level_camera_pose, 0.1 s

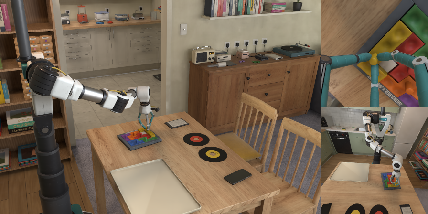R -87 1000 1902, 5 97 23, -73 19 -65, 11, tips 0 -13 198, 10 6 199, -10 6 199. Base. Camera 1802, 0 41 91, 100 0 0
R478750726505597523427519435011t500500500i500500500m500500500 B500500500

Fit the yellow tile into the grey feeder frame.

R479750726505597523427519435000t500510496i484491494m516491493
